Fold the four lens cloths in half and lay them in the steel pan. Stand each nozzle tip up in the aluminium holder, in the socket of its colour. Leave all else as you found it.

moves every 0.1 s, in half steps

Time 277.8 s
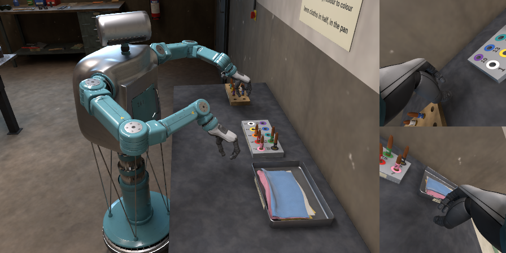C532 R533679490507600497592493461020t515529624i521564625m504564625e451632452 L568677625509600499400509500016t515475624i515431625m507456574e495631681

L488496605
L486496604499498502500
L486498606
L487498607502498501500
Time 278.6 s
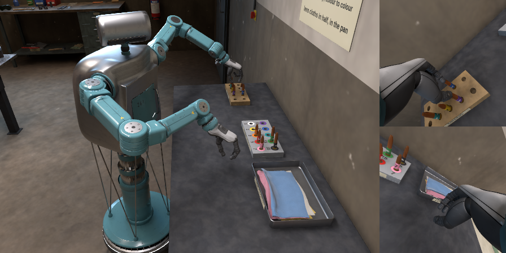C532 R533679490507600497592493461020t515529624i521564625m504564625e451632452 L563676670509600500400509498016t515475624i515431625m507456574e473600691

L489498603e482470496
L491500600502498501500e488480497
L492502587
L496510571
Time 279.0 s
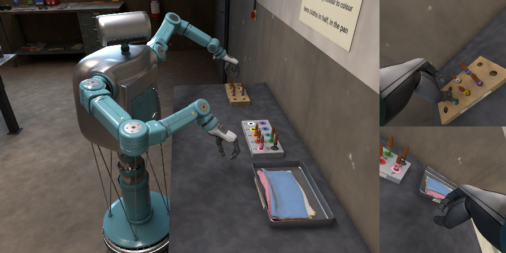C532 R533679490507600497592493461020t515529624i521564625m504564625e451632452 L561676690509600500400509497016t515475624i515431625m507456574e470596690

L499520550
L498528532
L499532517
L499532506
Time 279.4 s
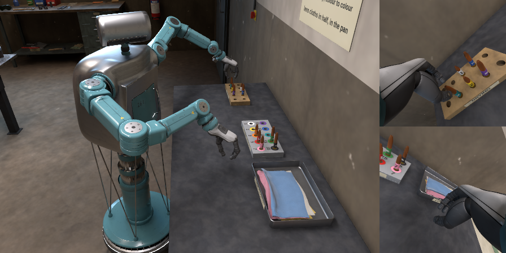C532 R533679490507600497592493461020t515529624i521564625m504564625e451632452 L561682696508600500400508497016t515475624i515431625m507456574e470602692

L499532502
L500530500
L500518500
hold
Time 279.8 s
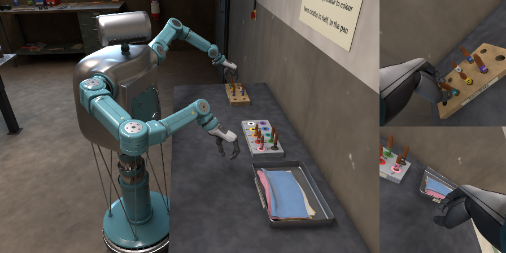C532 R533679490507600497592493461020t515529624i521564625m504564625e451632452 L561687696508600500400508497016t515475624i515431625m507456574e472604692

hold
Lt500498500i500503500
Lt500495500i500506500
hold
Lt500496500i501506500
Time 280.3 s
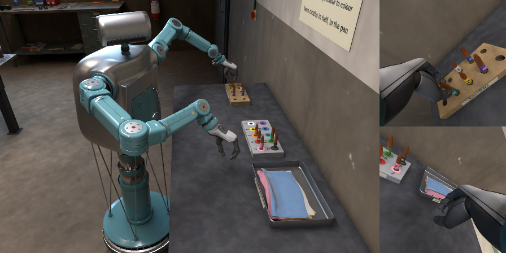C532 R533679490507600497592493461020t515529624i521564625m504564625e451632452 L561687696508600500400508497009t515470624i515437626m507456574e472604692

Lt500496500i501506500
Li501506500
Lt500496500i500506500
Lt500499500i500502499
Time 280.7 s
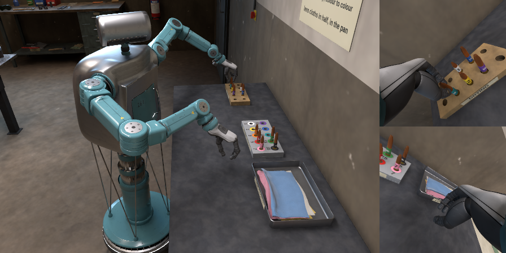C532 R533679490507600497592493461020t515529624i521564625m504564625e451632452 L561687696508600500400508497004t515468625i516442626m507456574e472604692

Lt501494498i501507497m500500499
Lt501488496i502512495m500500497
Lt502484494i503515494
Lt501485495m500500497
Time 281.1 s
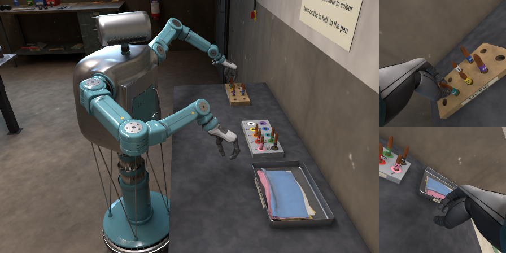C532 R533679490507600497592493461020t515529624i521564625m504564625e451632452 L561687696508600500400508497002t515467624i516443625m507456571e472604692

Lm500500497
Lm500500497
Lm500500497
hold
Lm500500497
hold
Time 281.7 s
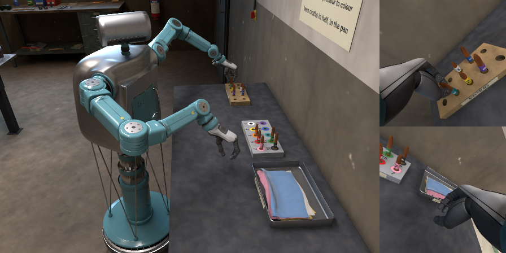C532 R533679490507600497592493461020t515529624i521564625m504564625e451632452 L561687696508600500400508497002t515467624i517443625m507456566e472604692

hold
Lt502486496m500500497
hold
hold
L500486500
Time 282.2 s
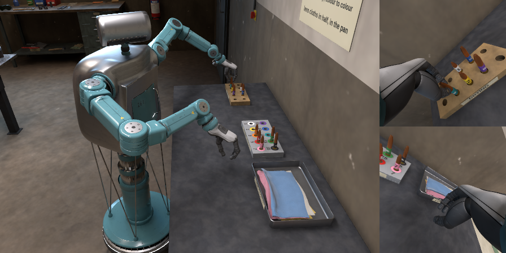C532 R533679490507600497592493461020t515529624i521564625m504564625e451632452 L561687696508600500400508497002t515467624i517443625m507456563e472604692

L500472500
L498466499
L498466499
L501468498
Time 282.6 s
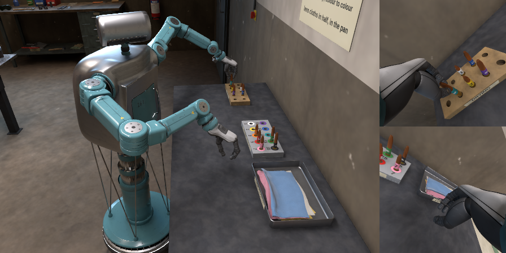C532 R533679490507600497592493461020t515529624i521564625m504564625e451632452 L561681696508600501400508497002t515467624i517443625m507456563e469601692

L500468500
L500480500
hold
hold
